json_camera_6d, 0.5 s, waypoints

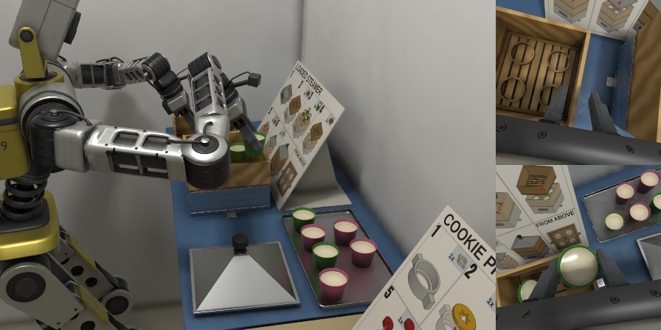R 19 -59 1254, 55 73 40, 5 44 -89, 55. L -148 -110 1520, 48 75 46, 14 45 -88, 34. Base. Camera 703, 0 -89 -45
{"right": {"position": [0.019, -0.059, 1.254], "rotation": [0.833, -0.514, -0.205, 0.054, 0.445, -0.894], "gripper": 0.055}, "left": {"position": [-0.148, -0.110, 1.520], "rotation": [0.864, -0.493, -0.108, 0.144, 0.446, -0.883], "gripper": 0.034}, "base": [0.000, 0.000, 0.000]}

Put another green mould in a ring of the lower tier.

{"right": {"position": [-0.006, -0.032, 1.307], "rotation": [0.834, -0.510, -0.211, 0.047, 0.446, -0.894], "gripper": 0.052}, "left": {"position": [-0.148, -0.110, 1.520], "rotation": [0.863, -0.493, -0.108, 0.144, 0.446, -0.884], "gripper": 0.034}, "base": [0.000, 0.000, 0.000]}
